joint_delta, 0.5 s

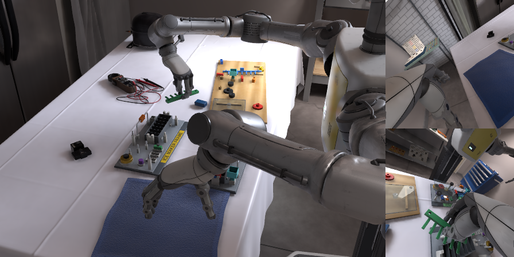R joints 53 62 -41 88 114 -106 -96, 577 -362 129, 1 -2 -100, -72 70 -2, 12, tips 16 35 135, 26 63 136, 7 62 135, -11 46 60. L joints 64 110 -58 131 -99 55 -131, 454 358 257, 0 0 -100, -100 0 0, 104, tips 9 10 133, 25 -112 135, 6 -113 135, -11 -113 131. Torso joints 660. Base. Camera 327 1006 875, 13 -83 -54, -99 -15 -1

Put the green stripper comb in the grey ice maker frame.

R680402233452511503254489t500511497i499496499m499493497r500499500 L502502501501503501499500 T499 B500500500
